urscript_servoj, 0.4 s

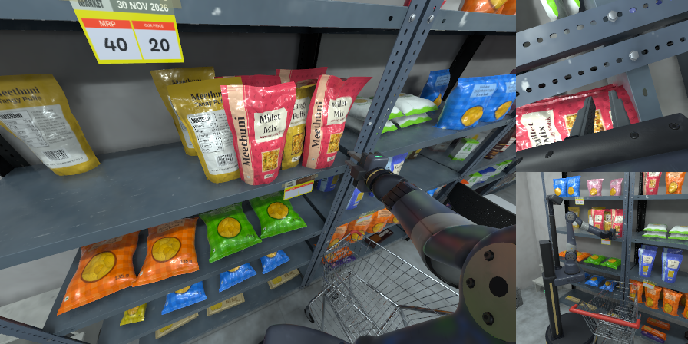R joints 17 9 106 112 38 -32, 573 -17 1296, 94 33 -13, -12 -4 -99, 24. Torso joints 574. Base. Head 13 38. Camera 25 173 1613, 77 18 -61, 23 -97 0
servoj([0.2885, 0.1509, 1.8579, 1.9469, 0.6710, -0.5558])
rq_move(200)
set_torso([0.574])
set_base([0.000, 0.000, 0.0000])
set_head([0.2348, 0.6566])

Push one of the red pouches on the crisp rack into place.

servoj([0.2865, 0.1498, 1.8575, 1.9463, 0.6676, -0.5599])
rq_move(214)
set_base([0.000, 0.000, -0.0001])
set_head([0.2324, 0.6570])
